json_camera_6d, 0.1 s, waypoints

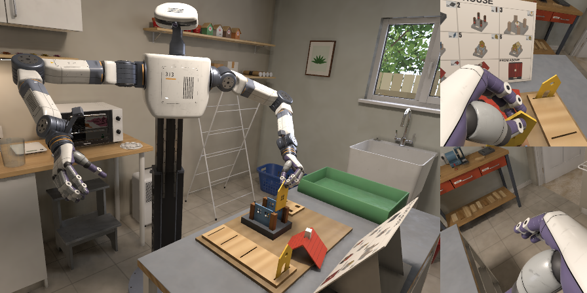R -343 99 789, 72 68 17, -4 29 -96, 96, tips 15 -12 123, 21 106 124, 4 106 125, -13 107 122, -28 104 102. L 255 144 1141, -57 74 -36, -72 -23 66, 1, tips 15 -38 125, 24 -54 126, 7 -54 126, -10 -41 63, -21 -40 56. Base. Camera 1515, 7 -96 -29
{"right": {"position": [-0.343, 0.099, 0.789], "rotation": [0.697, -0.679, -0.232, -0.040, 0.286, -0.957], "gripper": 0.096, "thumb": [0.015, -0.012, 0.123], "index": [0.021, 0.106, 0.124], "middle": [0.004, 0.106, 0.125], "ring": [-0.013, 0.107, 0.122], "little": [-0.028, 0.104, 0.102]}, "left": {"position": [0.255, 0.144, 1.141], "rotation": [-0.407, -0.627, -0.665, -0.718, -0.231, 0.657], "gripper": 0.001, "thumb": [0.015, -0.038, 0.125], "index": [0.024, -0.054, 0.126], "middle": [0.007, -0.054, 0.126], "ring": [-0.010, -0.041, 0.063], "little": [-0.021, -0.040, 0.056]}, "base": [0.000, 0.000, 0.000]}

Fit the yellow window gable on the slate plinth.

{"right": {"position": [-0.344, 0.099, 0.789], "rotation": [0.693, -0.680, -0.240, -0.047, 0.289, -0.956], "gripper": 0.096, "thumb": [0.015, -0.012, 0.123], "index": [0.021, 0.106, 0.124], "middle": [0.004, 0.106, 0.125], "ring": [-0.013, 0.107, 0.122], "little": [-0.028, 0.104, 0.102]}, "left": {"position": [0.255, 0.144, 1.142], "rotation": [-0.410, -0.625, -0.664, -0.723, -0.221, 0.655], "gripper": 0.000, "thumb": [0.014, -0.040, 0.124], "index": [0.023, -0.054, 0.125], "middle": [0.006, -0.052, 0.125], "ring": [-0.010, -0.040, 0.064], "little": [-0.021, -0.040, 0.056]}, "base": [0.000, 0.000, 0.000]}
